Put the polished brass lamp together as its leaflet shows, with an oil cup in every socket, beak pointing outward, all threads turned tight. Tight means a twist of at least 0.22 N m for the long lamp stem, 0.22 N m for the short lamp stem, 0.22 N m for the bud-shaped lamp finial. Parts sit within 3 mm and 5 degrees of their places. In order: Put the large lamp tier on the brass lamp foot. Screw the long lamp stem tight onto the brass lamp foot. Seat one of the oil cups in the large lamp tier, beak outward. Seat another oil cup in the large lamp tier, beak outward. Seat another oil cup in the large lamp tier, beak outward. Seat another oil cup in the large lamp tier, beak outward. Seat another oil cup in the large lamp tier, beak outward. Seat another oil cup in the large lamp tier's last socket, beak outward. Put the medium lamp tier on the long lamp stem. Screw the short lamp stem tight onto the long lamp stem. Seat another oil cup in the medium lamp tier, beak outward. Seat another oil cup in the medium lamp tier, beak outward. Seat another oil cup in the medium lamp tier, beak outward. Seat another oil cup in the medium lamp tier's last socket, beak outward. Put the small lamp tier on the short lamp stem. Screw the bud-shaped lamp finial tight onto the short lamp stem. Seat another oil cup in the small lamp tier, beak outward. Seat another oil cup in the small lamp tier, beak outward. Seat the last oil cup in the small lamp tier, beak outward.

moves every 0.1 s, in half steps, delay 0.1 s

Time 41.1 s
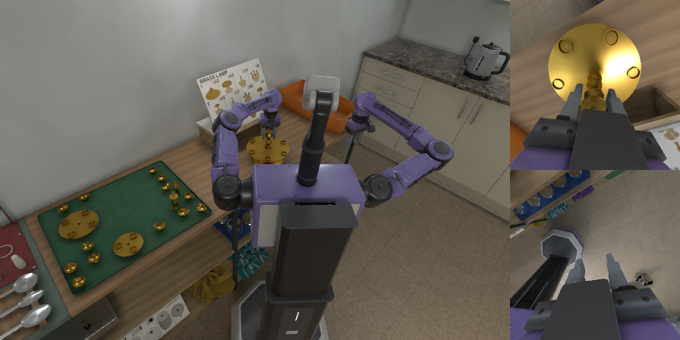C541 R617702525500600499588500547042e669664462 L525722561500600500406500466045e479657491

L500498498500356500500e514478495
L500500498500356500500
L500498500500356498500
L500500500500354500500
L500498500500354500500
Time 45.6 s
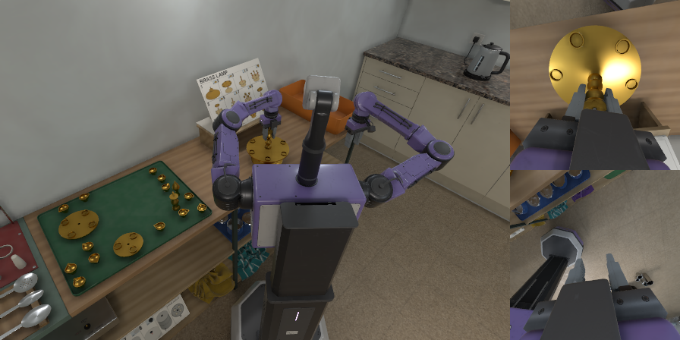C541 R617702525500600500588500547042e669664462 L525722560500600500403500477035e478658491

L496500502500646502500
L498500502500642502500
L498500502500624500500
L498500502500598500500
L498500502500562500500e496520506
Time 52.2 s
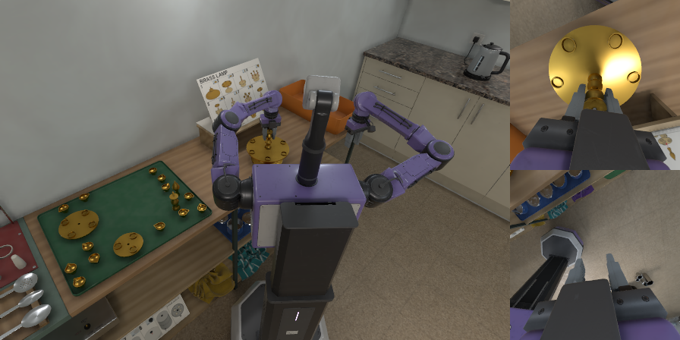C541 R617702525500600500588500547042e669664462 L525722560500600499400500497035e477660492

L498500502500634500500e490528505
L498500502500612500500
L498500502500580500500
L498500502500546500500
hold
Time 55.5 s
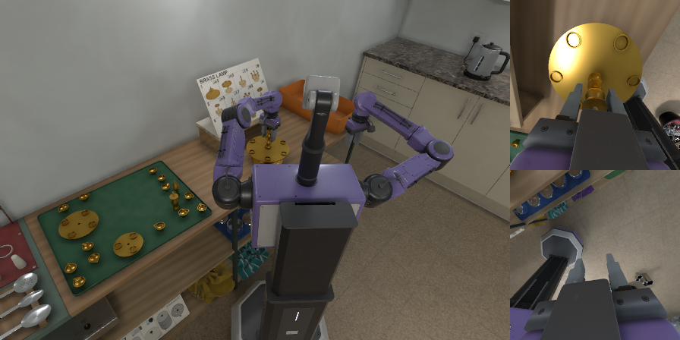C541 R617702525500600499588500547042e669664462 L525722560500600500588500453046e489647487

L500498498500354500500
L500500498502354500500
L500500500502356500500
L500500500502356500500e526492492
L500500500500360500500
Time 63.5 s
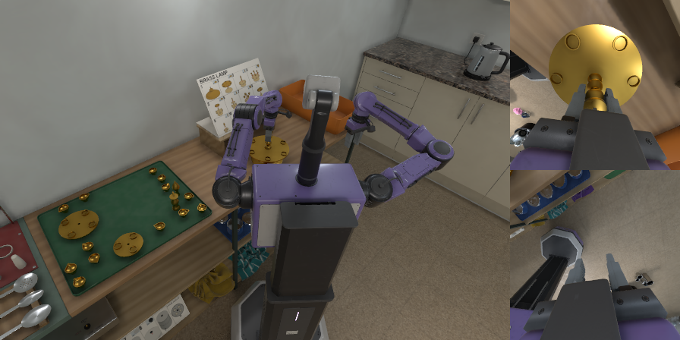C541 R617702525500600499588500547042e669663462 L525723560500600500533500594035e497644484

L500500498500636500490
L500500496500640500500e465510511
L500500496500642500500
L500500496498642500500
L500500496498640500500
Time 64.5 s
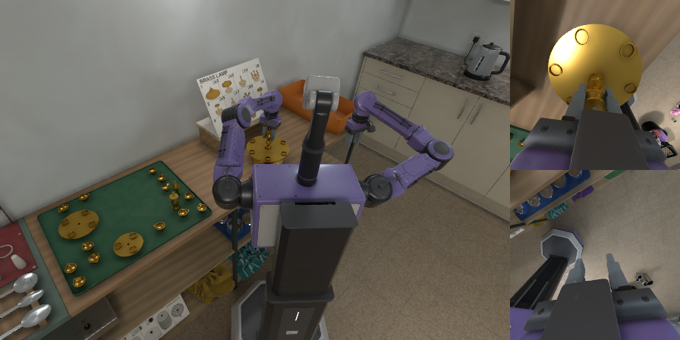C541 R617702525500600499588500547042e669664462 L525723561500600500578500437035e486649488

L498500496500640500500
L498500496498640500500
L498500496498640500500
L498500496498640500500
L498500496498640500500e479528510
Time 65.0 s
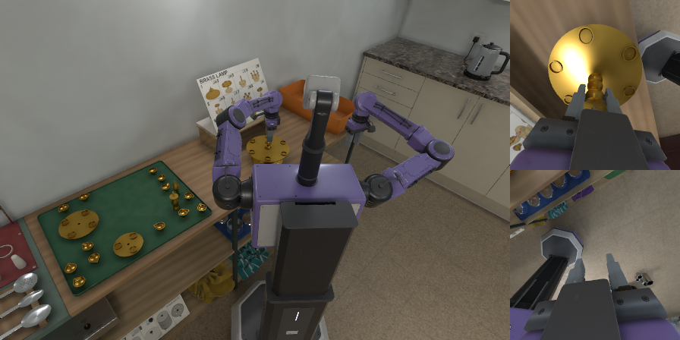C541 R617702525500600499588500547042e669664462 L525723560500600500503500400035e482652489

L498500498498640500500
L498500498498640500500
L498500498498630500500
L498500498500618502500
L498500498500598502500
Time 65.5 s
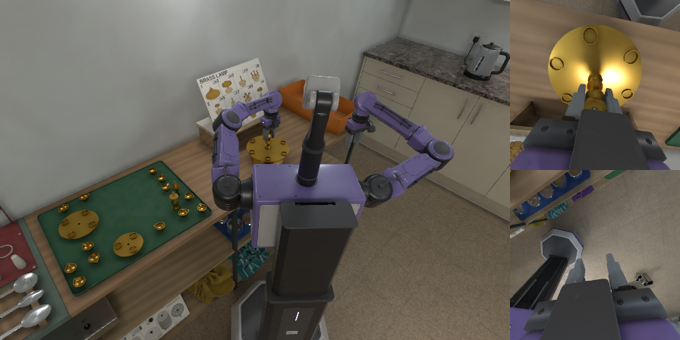C541 R617702525500600500588500547042e669664462 L525723560500600500416500445035e478658491

L498500498500584502500e490520505
L498500498500576502500
L498500498500574500500
L500500500500572500500
L500500498500570500500
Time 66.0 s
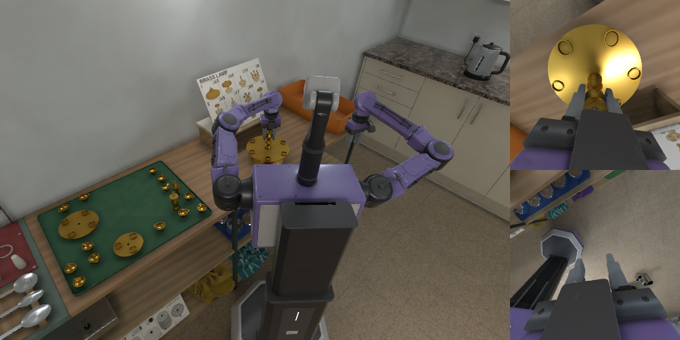C541 R617702525500600499588500547042e669664462 L525723560500600500400500495035e477661492

L500500500500572500500
L500500500500574498500
L500500500500572500500
L500500498500568500500
L500500498500550500500
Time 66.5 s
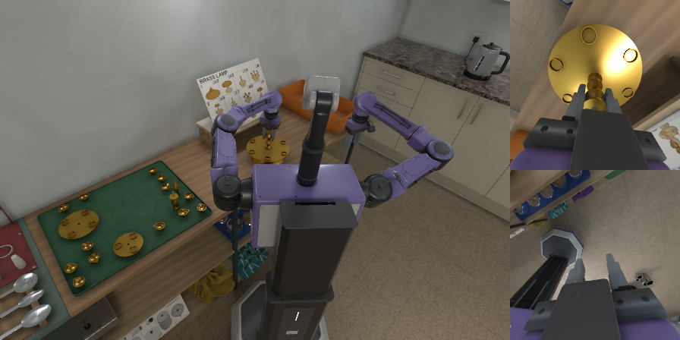C541 R617702525500600500588500547042e669664462 L525723560500600500409499541036e476663492

hold
L500500500500514500500
hold
hold
hold
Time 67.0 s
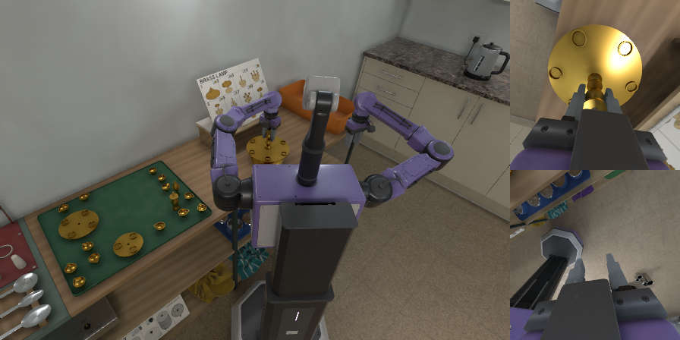C541 R617702525500600500588500547042e669664462 L525723560500600500415500552035e475663492

L500498500500502500511
hold
L500494500
L500490500e498502500
L500476500e500498500
L500460500
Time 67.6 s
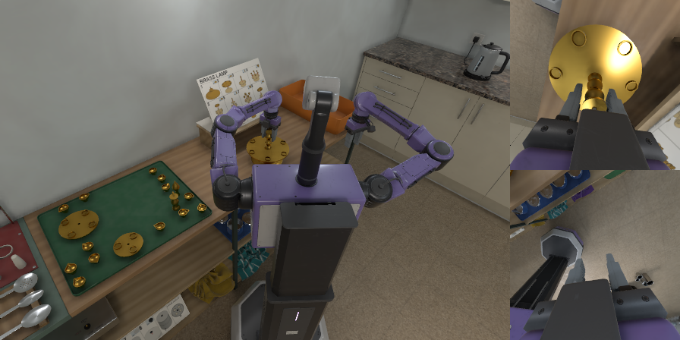C541 R617702525500600499588500547042e669664462 L525722560500600500415500553046e475663492

L500428498
L498402498
L490394497500496500500
L475406492500490500504
L439426482498472500500
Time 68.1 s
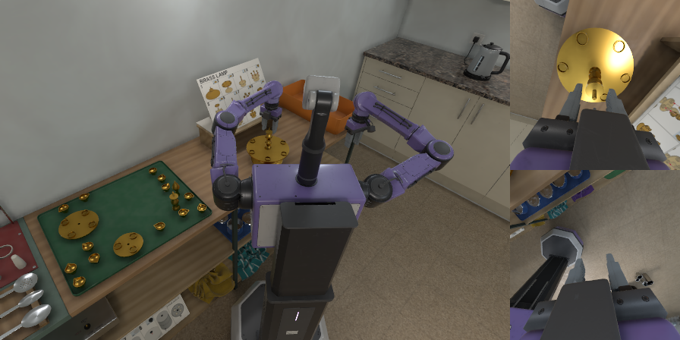C541 R617702525500600499588500547042e669664462 L524706560500600501415500552047e476656490

L400446475498452500500e416460470
L365466465498430500500e385464458
L345482459500414500500e372470449
L337500457500402500500
L339514457498398500503
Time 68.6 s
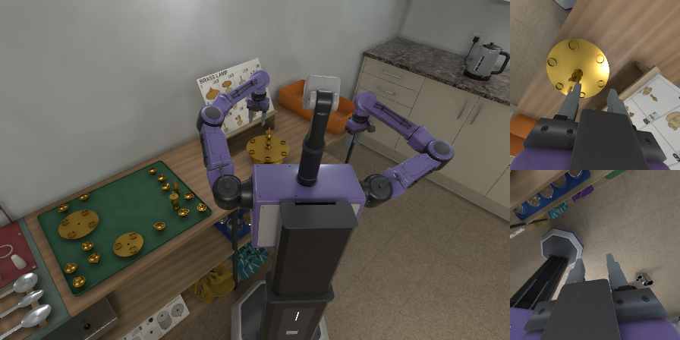C541 R617702525500600499588500547042e669664462 L506697555500600501402500522050e461650484

L345526459498394500500
L349534459498394500500
L353538460498394500500e415506434
L357542462498394498500e421514435
L359546462498394500500e430520439
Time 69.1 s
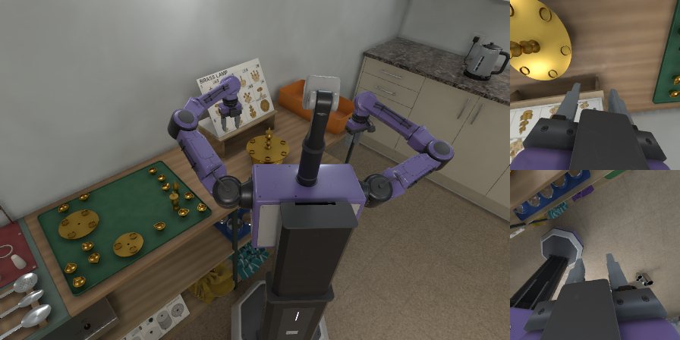C541 R617702525500600499588500547042e669664462 L472702546500600500416500446053e436648468

L361548464500394500500
L363550464500394500500
L363552464500394500500
L361556464498394500500
L359558464498396500500
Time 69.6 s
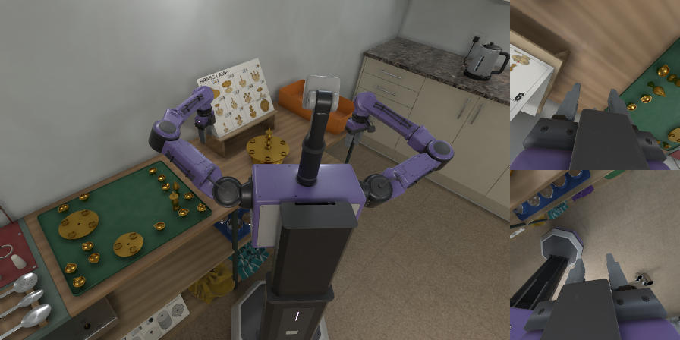C541 R617702525500600499588500547042e669664462 L444712539501600500475500403053e425652456

L357562464500396500500e463534455
L355566462500396500500e465538456
L353572460500398500500e469540464
L351574460498402500500e478536473
L353576460498408502500e485532483
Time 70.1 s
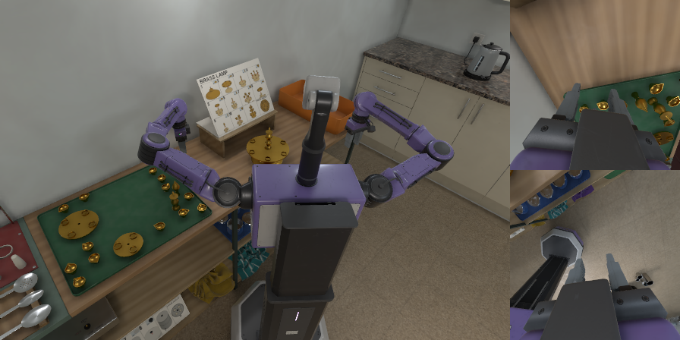C541 R617702525500600500588500547042e669664462 L415725531501600500545500411053e418659448

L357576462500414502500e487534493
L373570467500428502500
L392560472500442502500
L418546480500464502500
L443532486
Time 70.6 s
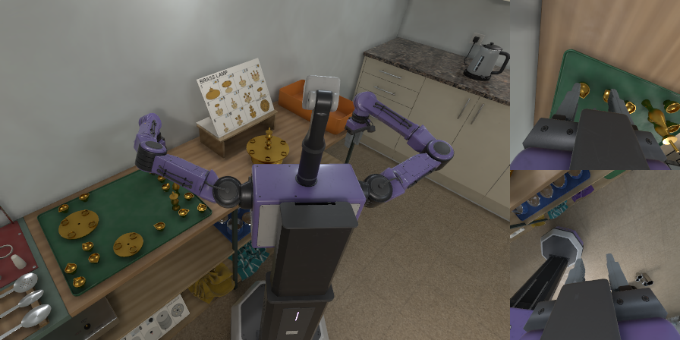C541 R617702525500600500588500547042e669664462 L389739524501600500585499447053e417665448

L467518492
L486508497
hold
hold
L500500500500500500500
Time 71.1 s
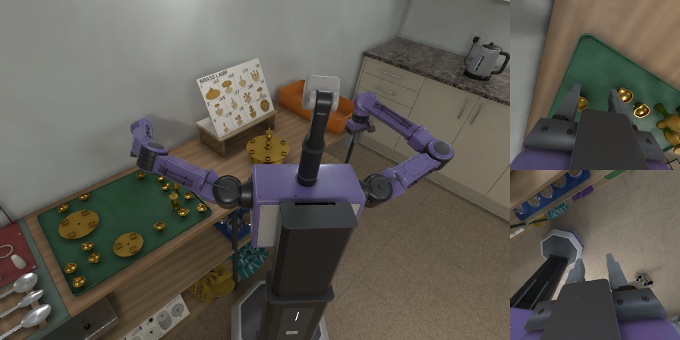C541 R617702525500600500588500547042e669664462 L383743523500600500587500451053e417666449

hold
hold
L485498491500498500500
L468498478500494500500
L449500465500490500500
L439500460500490500500
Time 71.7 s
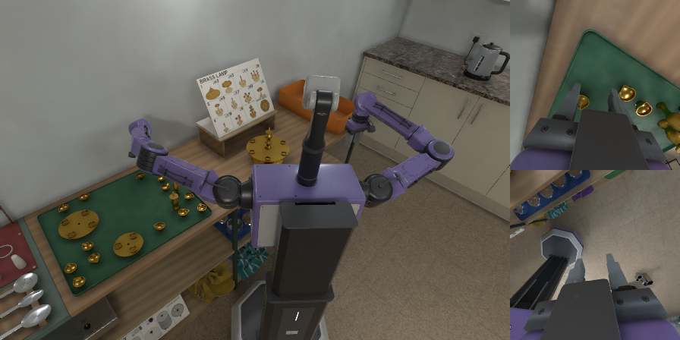C541 R617702525500600499588500547042e669664462 L380742520500600500588500453053e417666448

L443500462500492500500
L454500467500494500500
L471500480
hold
hold
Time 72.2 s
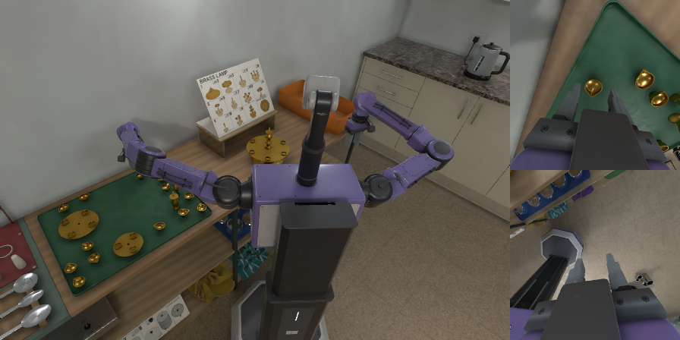C541 R617702525500600500588500547042e669664462 L371743514501600500590500457053e416668446

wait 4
L502500500
hold
hold
hold
L500514500
L500528500
L500542500500500502500
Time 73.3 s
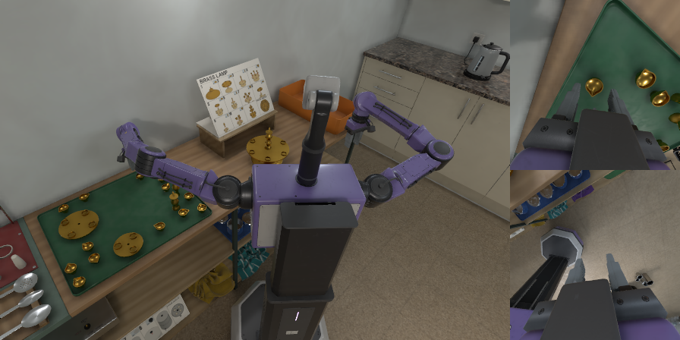C541 R617702525500600500588500547042e669664462 L371743514500600500590500457053e416668446

L500548500
L500542500
L500532500500500500500
L500518500
L500508500500500500460
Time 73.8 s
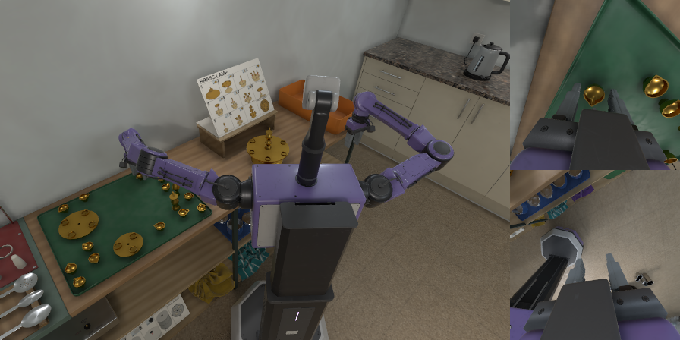C541 R617702525500600500588500547042e669664462 L371752514500600500590500457053e417671449

L500504500500500500460
L500502500500500500464
hold
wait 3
L500484500
L506464502
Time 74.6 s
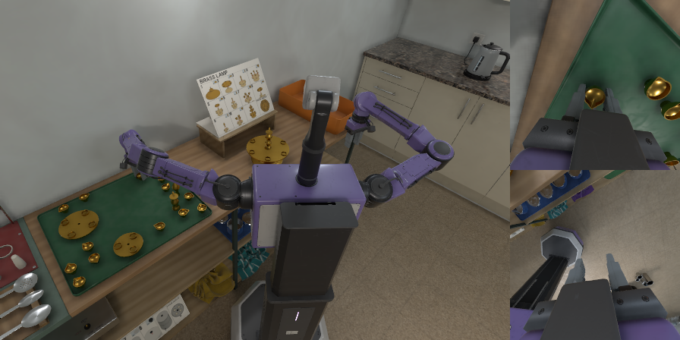C541 R617702525500600500588500547042e669664462 L371752514500600500590500457036e417671449

L527446510500498500500e492482478
L556440520
L595438535500494500500
L624440545500492500500
L644444552500490500500
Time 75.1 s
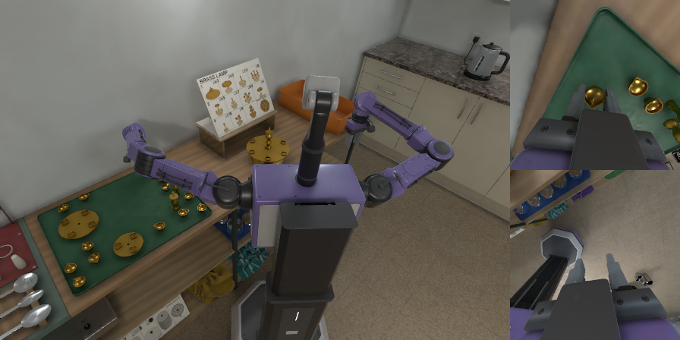C541 R617702525500600499588500547042e669664462 L380742518499600500591501459036e416666444

L654448551500490498500e511462509
L662454549500488498500e515464519
L664458547500486498500
L665462542500486498500
L667466538500486498500
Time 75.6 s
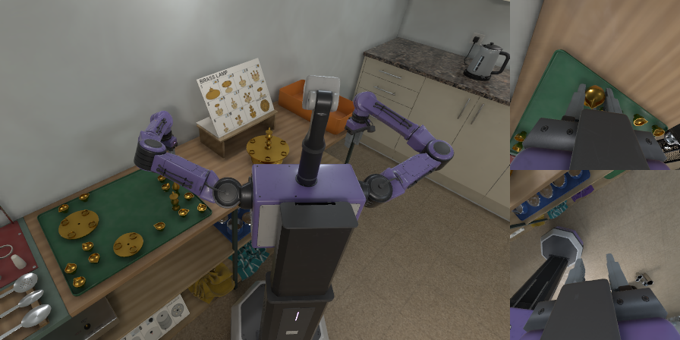C541 R617702525500600499588500547042e669664462 L411733528499600500594501466036e419657448

L671470534500486498500
L673474532500484498500e550450553
L672476528500484498500e554454556
L672480524500484498500e562456560
L674484522500486498500e570456561
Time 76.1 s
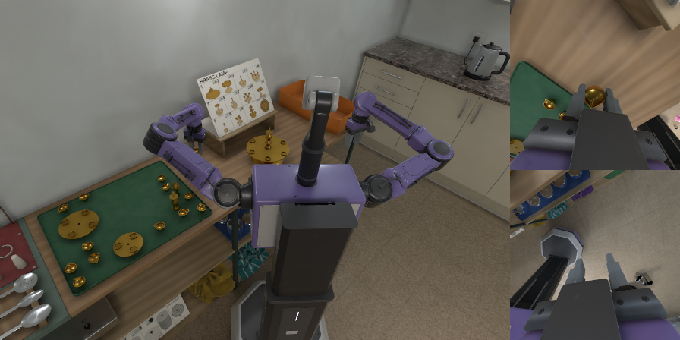C541 R617702525500600500588500547042e669664462 L441727535499600500597501475036e426649455

L676488516500486498500e579460563
L677492512500486498500e584462560
L677496508500484498500e588468560
L677500504500486498500e596474559
L679504501500486498500e600480557
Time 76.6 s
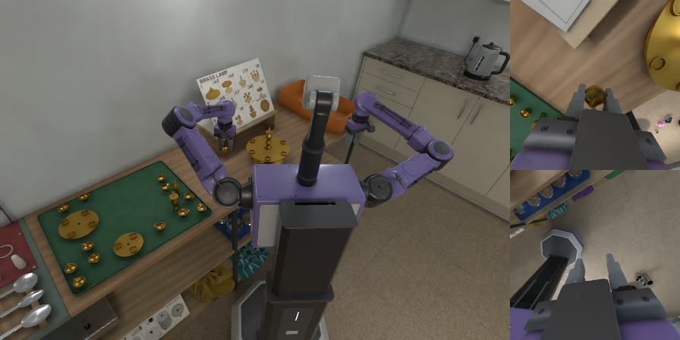C541 R617702525500600500588500547042e669664462 L479725539499600500599501486036e445639470

L676508498500488498500e606486553
L672510494500488498500e608492547
L656512491500490498500e599498539
L636512488500492498500e588502532
L604510491
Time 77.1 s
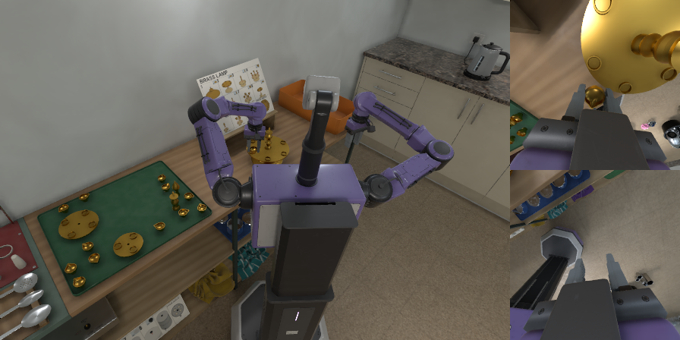C541 R617702525500600499588500547042e669664462 L512726538499600500600501495036e466637479

L574508493
L544504497
hold
hold
hold
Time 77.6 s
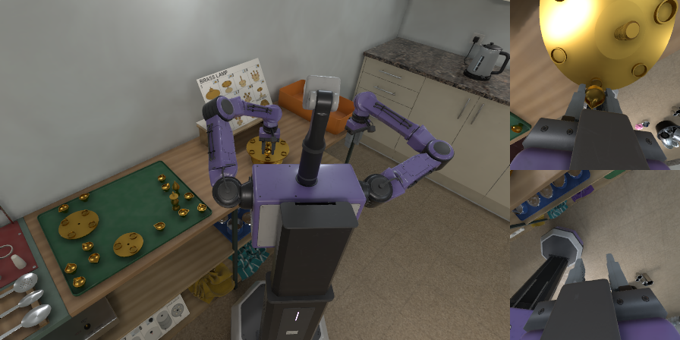C541 R617702525500600499588500547042e669664462 L524728537500600500600500496036e472638481

L500500498
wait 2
L500512500
L500524500502498500500
L500532498
L500532498
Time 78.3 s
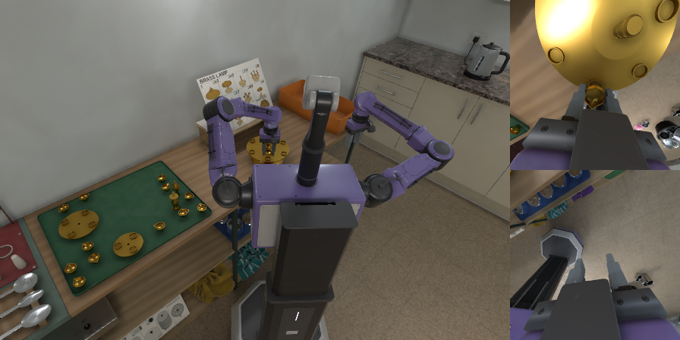C541 R617702525500600500588500547042e669664462 L524730537500600500600500496036e472638481

L500526498
L500520500
hold
L500506498
hold
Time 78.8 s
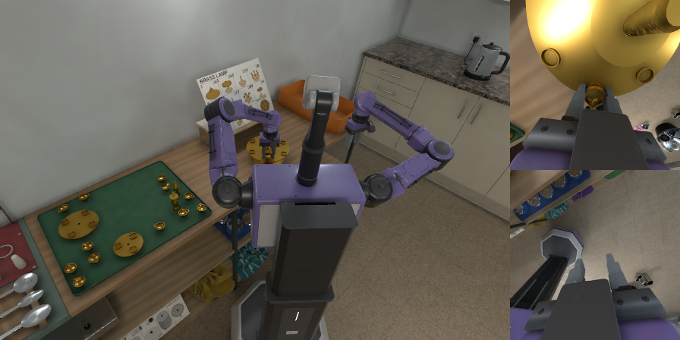C541 R617702525500600499588500547042e669664462 L524734537500600501600500497036e473640483

hold
Le510496499
Le531480492
Le553466482
Le571460477
Le578462474
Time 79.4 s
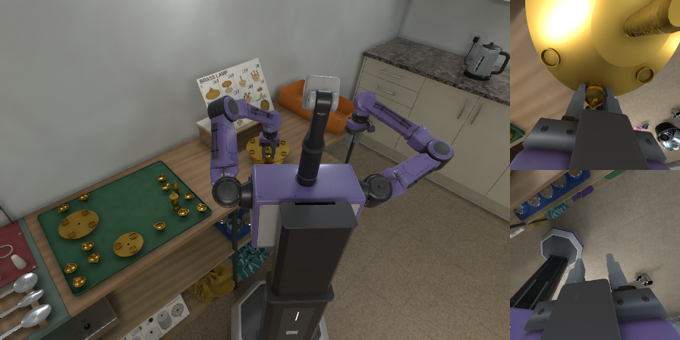C541 R617702525500600499588500547042e669664462 L524734537500600501600500497036e479636480

Le578468474
hold
hold
hold
hold
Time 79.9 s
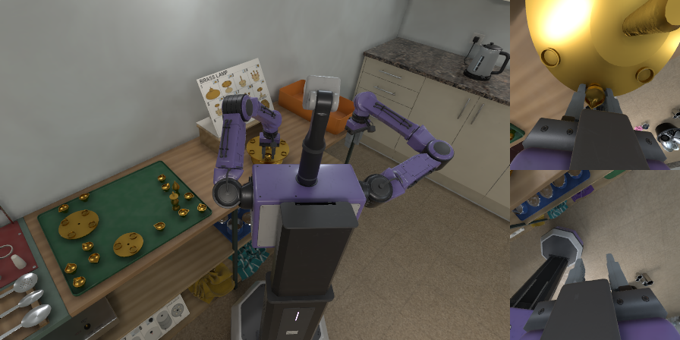C541 R617702525500600499588500547042e669664462 L524734537500600501600500497036e489632477

hold
L500500498498500500510
L500498498
L500496498
L500490498500500500500
L500476498
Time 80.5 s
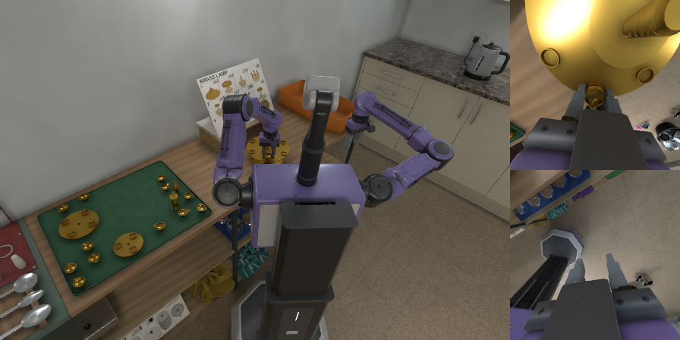C541 R617702525500600499588500547042e669664462 L524734537500600500600500497045e489632477

L496462498
L483456493
L465456486496500500505
L434462469492500501500
L402470451488500501500
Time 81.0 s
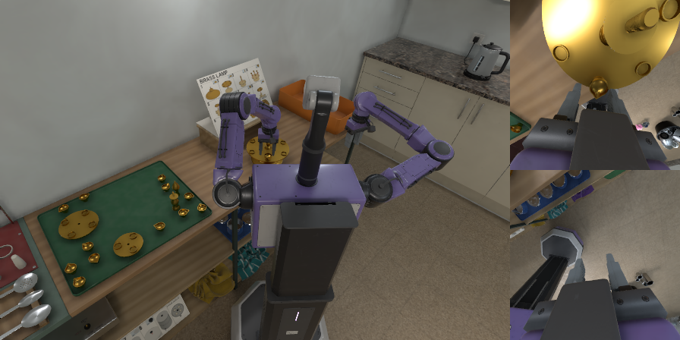C541 R617702525500600499588500547042e669664462 L521727536500600500600500497051e487628474

L377484433486502501500
L366494419482502501500
L363504409480504501500
L365510403478504502503
L370518395476504502500
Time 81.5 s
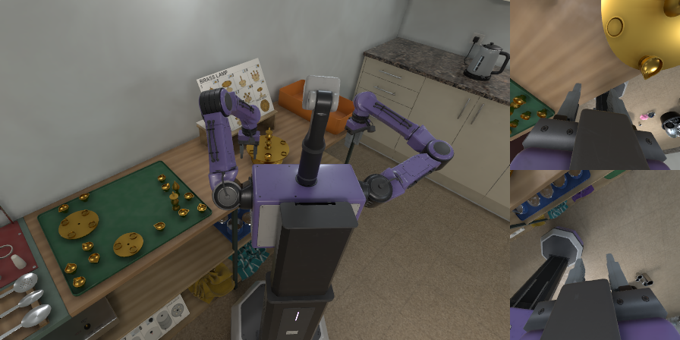C541 R617702525500600499588500547042e669664462 L497725522499599489600500495051e472621466

L374522389474504502500
L379526382474504502500
L385530378476504504500
L393534373476504504500e444498452
L401538371478502504500e449500454
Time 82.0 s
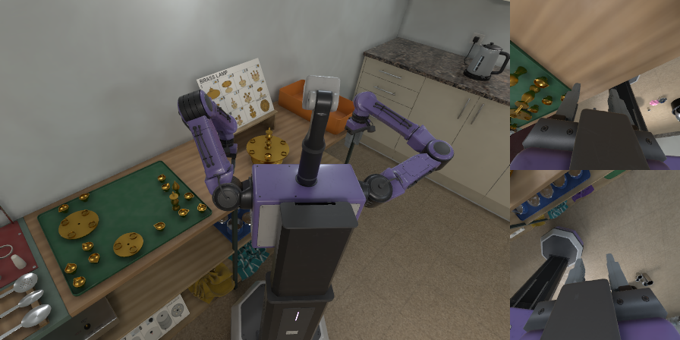C541 R617702525500600499588500547042e669664462 L471730497498596473600500493054e455619453

L408542368478502504500e453502457
L417544370480502503500
L427542379484504501500
L442538394486502501500
L458530419
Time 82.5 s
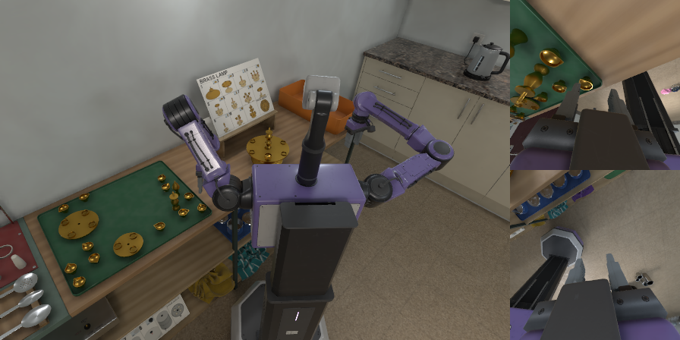C541 R617702525500600499588500547042e669664462 L456737474497592462600499491054e448619446

L470522440
L481514465
hold
hold
hold
